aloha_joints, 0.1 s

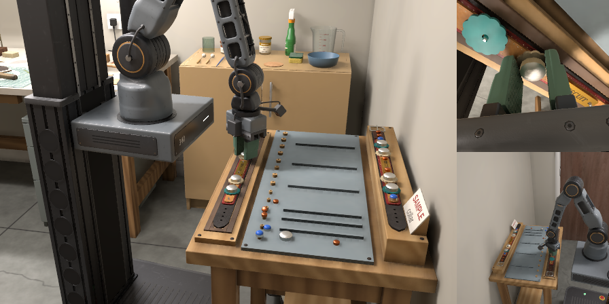R joints 2 24 142 0 15 120, 338 -9 30, 0 0 -100, 84 -53 0, 27. Torso joints 526. Base. Camera 654 -1089 528, -29 87 -41, 95 32 -1
[0.034, 0.411, 2.473, 0.008, 0.259, 2.094, 0.28, 0.526, 0.000, 0.000, 0.000]

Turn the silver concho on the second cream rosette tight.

[0.034, 0.411, 2.473, 0.007, 0.259, 2.101, 0.41, 0.526, 0.000, 0.000, 0.000]
